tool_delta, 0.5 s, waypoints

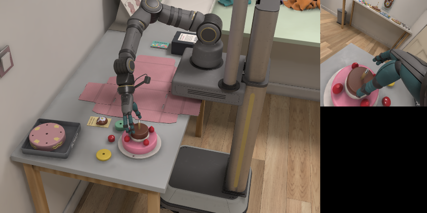R -79 1007 1163, 33 94 -9, -28 0 -96, 78, tips 13 -6 105, 18 85 105, 3 85 105. Base. Camera 1120, 1 62 78, 100 -1 0

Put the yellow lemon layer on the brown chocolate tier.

R409576509493500519491t500504501i500497501m500497500 B500500500
